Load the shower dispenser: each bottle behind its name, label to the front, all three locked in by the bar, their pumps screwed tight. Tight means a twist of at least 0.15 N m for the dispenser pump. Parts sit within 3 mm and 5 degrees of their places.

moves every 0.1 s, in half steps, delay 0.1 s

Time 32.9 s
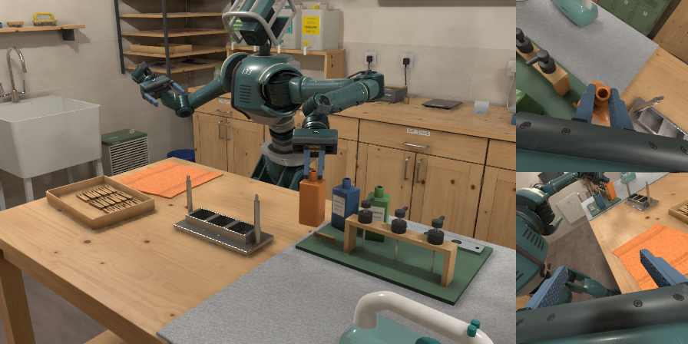C520 R416585694565531431424521438110e413611784 L532599520488560421401499514021e586563621

L474502549500512500500
L485500531500508500500
L492500515
hold
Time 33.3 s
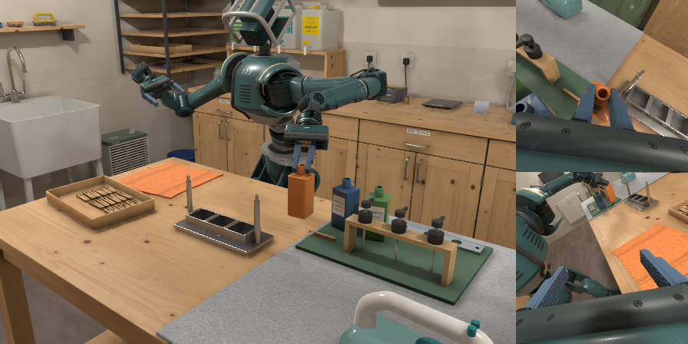C520 R416585694565531431424521438110e413611784 L526599531481560422403499523021e589562627

hold
hold
L487496501
L473496503
L450498508500502500500
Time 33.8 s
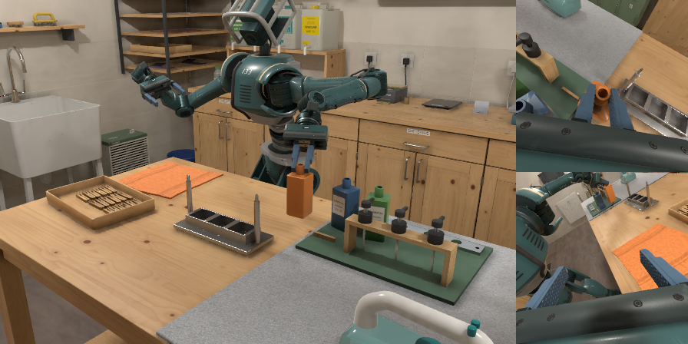C520 R416585694565531431424521438110e413611784 L525599532481560422403499523021e588562627

L432498509
L410496513500502500500
L398496514500502500500
L392496516499504501500e450516432
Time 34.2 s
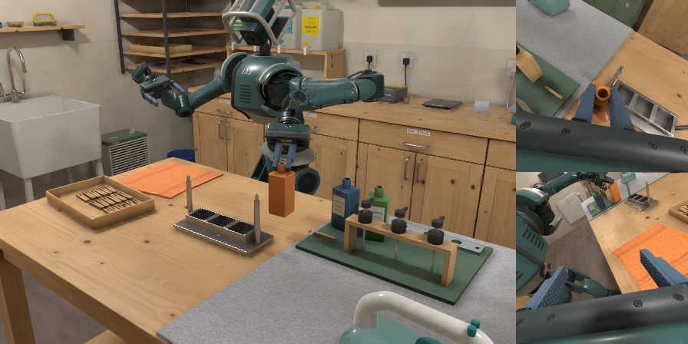C520 R416585694565531431424521438110e413611784 L512599533480560423403499524021e584563618

L393496515e440518430
L393496515e431516430
L393496515500504500500e423516433
L393498515
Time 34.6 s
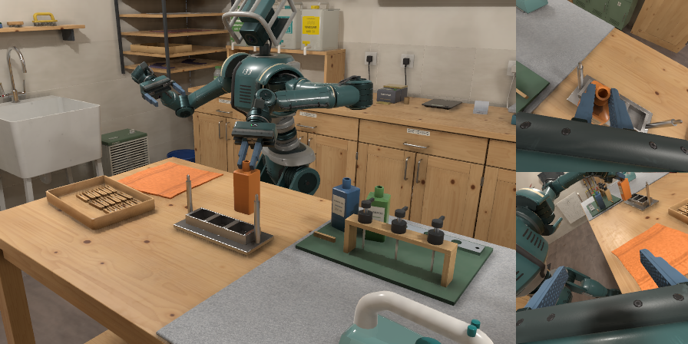C520 R416585694565531431424521438110e413611784 L489598536479560423403499526021e571566603

L399498515
L413506513500502503500
L432508509
L459510506500502500500
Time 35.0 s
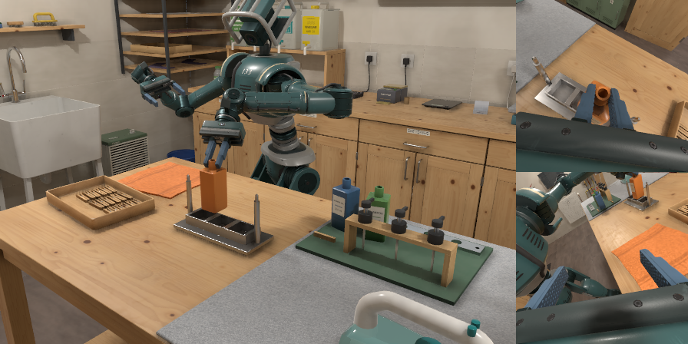C520 R416585694565531431424521438110e413611784 L468599539477560424404499528021e554570592

L477508505
L491504503
hold
hold
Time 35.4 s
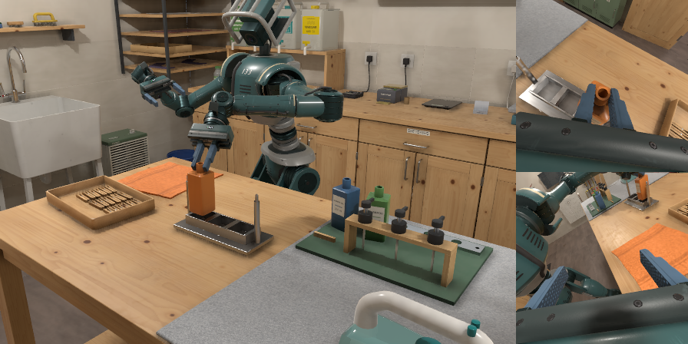C520 R416585694565531431424521438110e413611784 L462601540477560424404499528021e549571589

L501502501
L501506501
L501508501
L500508500
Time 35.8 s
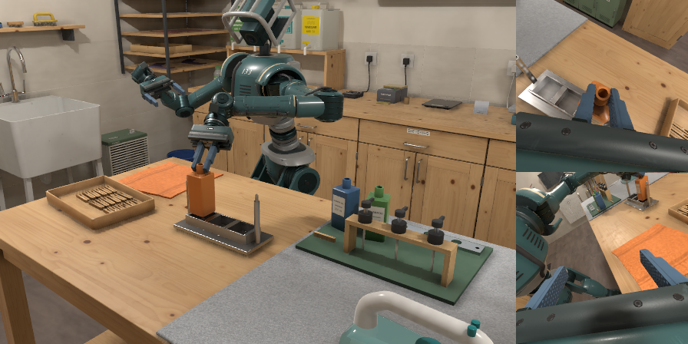C520 R416585694565531431424521438110e413611784 L462602540477560424404499528021e549571589

L500510500
L501510501
L500510503
L500510503
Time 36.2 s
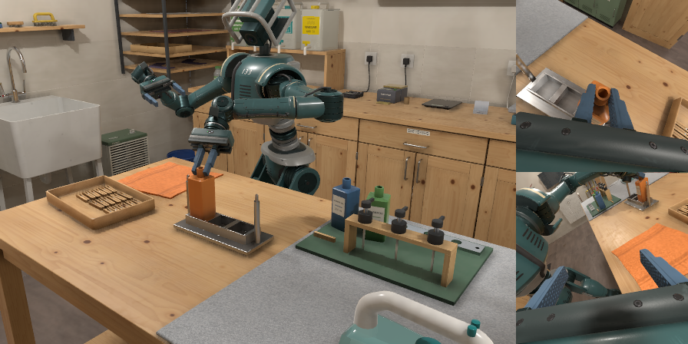C520 R416585694565531431424521438110e413611784 L462604540477560424404499528021e549571589

L500512500
L500510500
L500510500
L500510500
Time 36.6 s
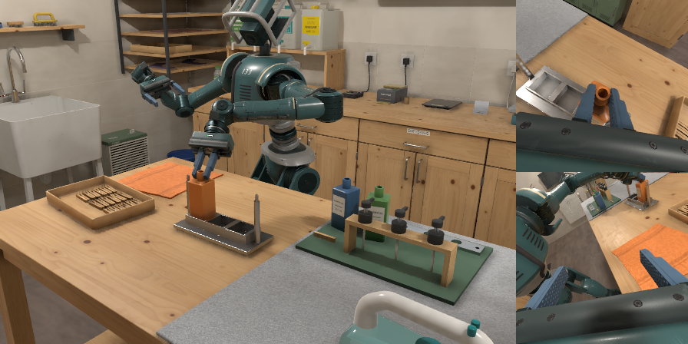C520 R416585694565531431424521438110e413611784 L462607540477560424404499528021e549571589

L500510500
L500510500
L500510500
L500508500
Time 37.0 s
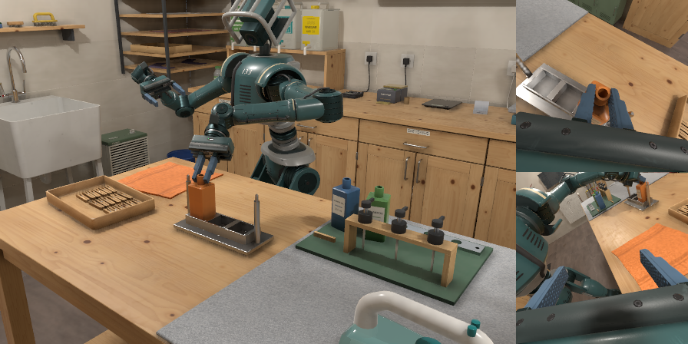C520 R416585694565531431424521438110e413611784 L462609540477560424404499528021e549571589

hold
hold
L500504500500500500521
hold
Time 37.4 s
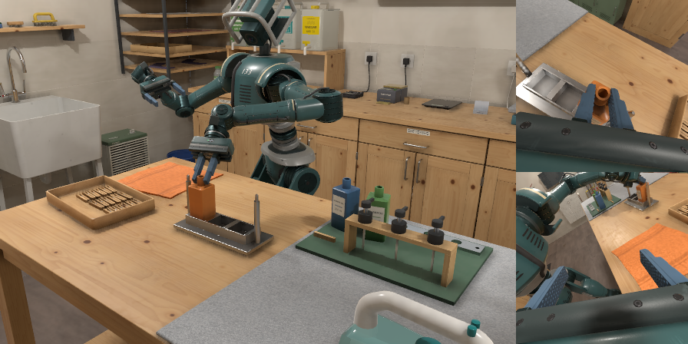C520 R416585694565531431424521438110e413611784 L462610540477560424404499528021e549571589

hold
hold
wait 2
R500498500 L500498500
R500488500e500488500 L500488500e500490500
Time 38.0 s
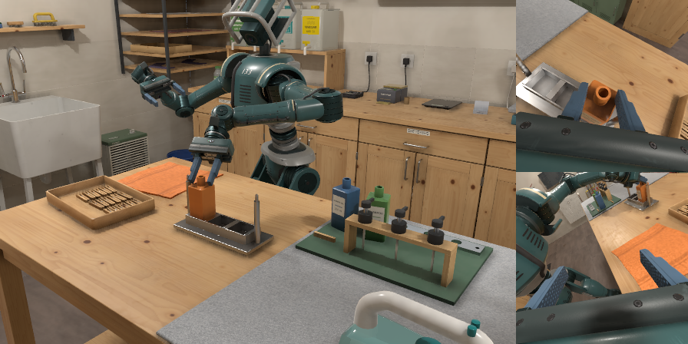C520 R416585694565531431424521438110e413611784 L462610540477560424404499528042e549571589

R500472500e500472500 L500472500e500474500
R500456500e499458499 L500456500e500460500
R500448500e497452497 L501448501e500456500
R500448500e497452497 L500446500e500456500
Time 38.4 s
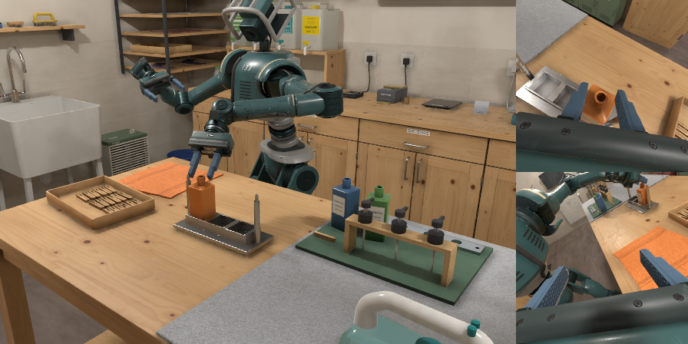C520 R416579694565531431424521438110e413606784 L462605540477560424404499528042e549567589

R500454500e499454499 L500452500e500456500
R500456500e500456500 L500458500e499456499
R500456500e500456500 L500458500e500456500
R500462500e501460501 L500462500e499456499
